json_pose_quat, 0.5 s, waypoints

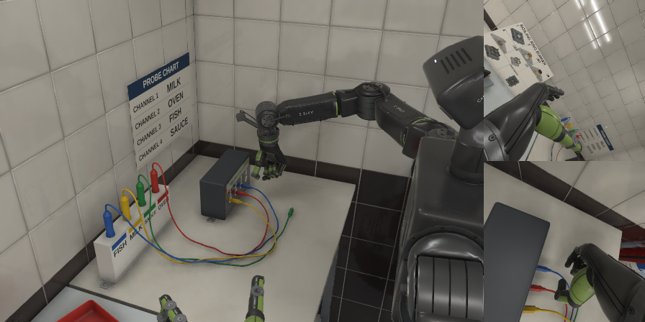R 510 -388 78, 15 47 -87, -29 -82 -50, 15, tips 17 26 107, 17 68 108, 6 44 74, -10 41 64, -22 39 58. L 325 366 378, 56 -82 13, -83 -55 11, 96, tips 15 12 123, 21 -106 124, 4 -106 125, -13 -107 122, -28 -104 102. Base. Camera 147 741 797, 31 -82 -48, -94 -35 1
{"right": {"position": [0.510, -0.388, 0.078], "rotation": [0.256, -0.953, 0.160, -0.038], "gripper": 0.015, "thumb": [0.017, 0.026, 0.107], "index": [0.017, 0.068, 0.108], "middle": [0.006, 0.044, 0.074], "ring": [-0.010, 0.041, 0.064], "little": [-0.022, 0.039, 0.058]}, "left": {"position": [0.325, 0.366, 0.378], "rotation": [0.385, 0.600, -0.275, 0.645], "gripper": 0.096, "thumb": [0.015, 0.012, 0.123], "index": [0.021, -0.106, 0.124], "middle": [0.004, -0.106, 0.125], "ring": [-0.013, -0.107, 0.122], "little": [-0.028, -0.104, 0.102]}, "base": [0.000, 0.000, 0.000]}

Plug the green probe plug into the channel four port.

{"right": {"position": [0.475, -0.372, 0.086], "rotation": [0.179, -0.924, 0.337, -0.023], "index": [0.017, 0.067, 0.107], "ring": [-0.010, 0.040, 0.066], "little": [-0.021, 0.039, 0.059]}}
